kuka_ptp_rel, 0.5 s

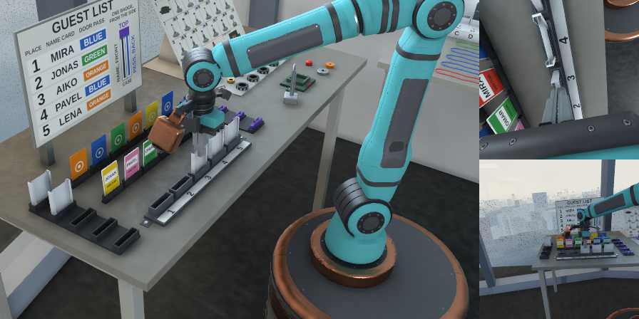R joints -34 -10 120 0 70 -51, 452 268 862, 0 0 -100, -100 9 0, 0. Camera -102 1331 1666, 32 -76 -57, -91 -42 6

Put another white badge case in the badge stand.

PTP_REL {A1 0.04, A2 0.04, A3 -0.02, A4 -0.01, A5 0.06, A6 -0.04}
GRIP(24.2)
